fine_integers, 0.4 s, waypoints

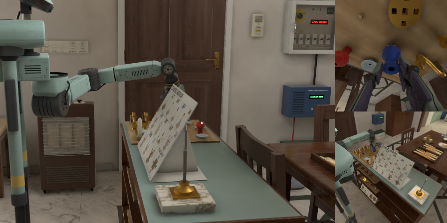R 832 286 89, 33 17 -93, -45 89 0, 34. Base. Camera 205 -1595 515, 28 94 -21, 96 -28 2
83176,28572,8854,-6367,26934,1267,3358,0,0,0

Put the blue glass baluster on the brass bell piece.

75799,22167,19569,-5631,27086,1058,2491,-7,23,1
